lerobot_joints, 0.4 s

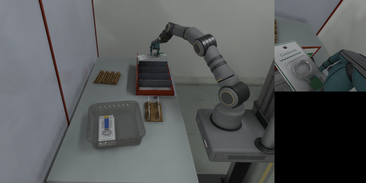R joints 52 45 -20 55 33 48 -18, 389 -523 162, 13 9 -99, 55 -84 -1, 34, tips 12 7 105, 12 70 106, 5 37 53. Torso joints 533. Base. Camera 485 791 731, 1 -83 -55, -100 -1 0
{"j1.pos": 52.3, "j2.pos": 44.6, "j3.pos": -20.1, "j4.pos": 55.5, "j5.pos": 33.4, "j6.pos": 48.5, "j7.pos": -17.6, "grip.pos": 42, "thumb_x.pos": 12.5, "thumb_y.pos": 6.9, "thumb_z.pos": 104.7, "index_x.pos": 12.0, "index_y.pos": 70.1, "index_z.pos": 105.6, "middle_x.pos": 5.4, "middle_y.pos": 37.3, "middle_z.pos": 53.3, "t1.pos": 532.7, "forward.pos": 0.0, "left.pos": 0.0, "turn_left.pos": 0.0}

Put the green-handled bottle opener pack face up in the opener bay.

{"j1.pos": 56.2, "j2.pos": 59.6, "j3.pos": -22.4, "j4.pos": 43.3, "j5.pos": 33.7, "j6.pos": 43.7, "j7.pos": -8.8, "grip.pos": 23, "thumb_x.pos": 13.5, "thumb_y.pos": 20.2, "thumb_z.pos": 103.7, "index_x.pos": 13.5, "index_y.pos": 57.3, "index_z.pos": 104.5, "middle_x.pos": 5.4, "middle_y.pos": 36.9, "middle_z.pos": 53.6, "t1.pos": 532.8, "forward.pos": 0.0, "left.pos": 0.1, "turn_left.pos": 0.0}
